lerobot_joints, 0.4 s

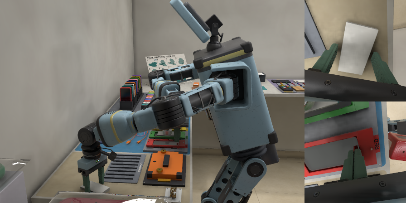R joints 97 -1 -101 117 -105 87 29, 242 57 897, 1 -3 -100, -100 0 -1, 1. L joints 103 57 -105 73 -87 70 -9, 533 465 869, 0 0 -100, 42 91 0, 66. Torso joints 468. Base. Camera 170 1473 1486, 13 -95 -27, -99 -13 -2
{"right_j1.pos": 97.2, "right_j2.pos": -0.9, "right_j3.pos": -101.1, "right_j4.pos": 117.2, "right_j5.pos": -104.9, "right_j6.pos": 87.3, "right_j7.pos": 29.4, "right_grip.pos": 1, "left_j1.pos": 102.9, "left_j2.pos": 56.9, "left_j3.pos": -105.0, "left_j4.pos": 72.6, "left_j5.pos": -86.8, "left_j6.pos": 70.2, "left_j7.pos": -9.1, "left_grip.pos": 60, "t1.pos": 467.8, "forward.pos": 0.0, "left.pos": 0.0, "turn_left.pos": 0.0}

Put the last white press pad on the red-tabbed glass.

{"right_j1.pos": 96.6, "right_j2.pos": 0.7, "right_j3.pos": -100.9, "right_j4.pos": 118.0, "right_j5.pos": -105.7, "right_j6.pos": 85.7, "right_j7.pos": 28.6, "right_grip.pos": 2, "left_j1.pos": 103.0, "left_j2.pos": 56.9, "left_j3.pos": -105.0, "left_j4.pos": 72.8, "left_j5.pos": -86.9, "left_j6.pos": 70.2, "left_j7.pos": -9.0, "left_grip.pos": 60, "t1.pos": 467.8, "forward.pos": 0.0, "left.pos": -0.2, "turn_left.pos": 0.0}
